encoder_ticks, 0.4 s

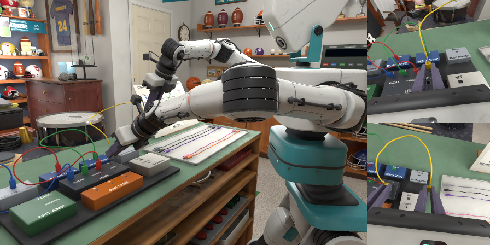R joints 120 2 -110 69 -82 85 90, 588 -35 191, 40 -21 -89, -46 -89 0, 12. L joints 104 41 -116 96 -121 28 50, 667 121 96, 70 -39 -60, -48 -87 0, 15. Torso joints 336. Base. Camera 344 844 380, 12 -96 -23, -99 -13 1
3419,2074,801,2837,1113,3017,3071,12,3237,2519,732,3143,673,2364,2623,15,336,0,0,2048

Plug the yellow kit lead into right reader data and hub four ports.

3418,2057,796,2824,1110,3024,3093,0,3219,2523,740,3144,638,2359,2643,0,336,0,0,2048
